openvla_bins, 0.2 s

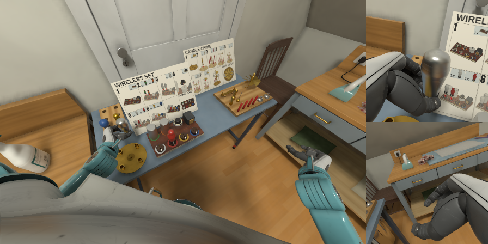R 442 99 485, 3 -34 94, 100 3 -2, 25, tips 15 19 124, 15 75 126, 6 44 74. L -264 41 585, 35 -15 93, 86 44 -26, 25, tips 15 -26 124, 21 -65 125, 4 -66 125. Base. Camera 625, 0 -60 -80

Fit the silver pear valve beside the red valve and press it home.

128 128 128 128 128 128 68 128 128 128 128 128 128 128 128 128 128 128 128 128 128 128 26 128 128 128 128 128 128 128 128 128 115 87 129
